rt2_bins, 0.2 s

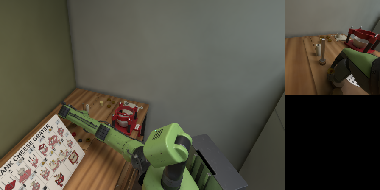R 295 -789 884, 6 -42 -91, -99 -14 0, 10, tips 16 28 125, 16 63 126, 6 44 69, -10 40 61. Base. Camera 330 342 1849, -32 -77 -56, -94 33 9

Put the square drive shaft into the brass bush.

0 128 128 128 128 128 128 255 128 128 128 128 128 128 128 128 127 128 129 127 128 128 128
